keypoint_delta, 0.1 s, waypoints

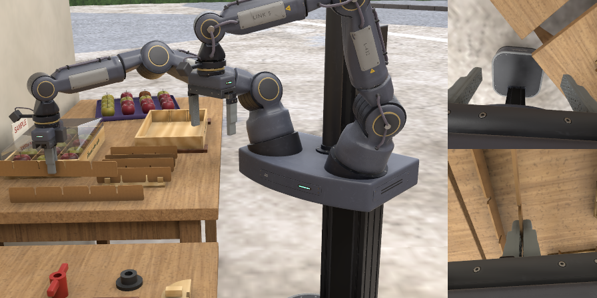R -474 500 1407, -1 100 0, 8 0 100, 2. L -34 345 1246, 0 100 0, -71 0 71, 110. Base. Camera 578, -1 31 95, 100 3 0

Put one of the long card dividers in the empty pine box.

R529460560500500505504500495 L500500500500501500500501500 B500500500
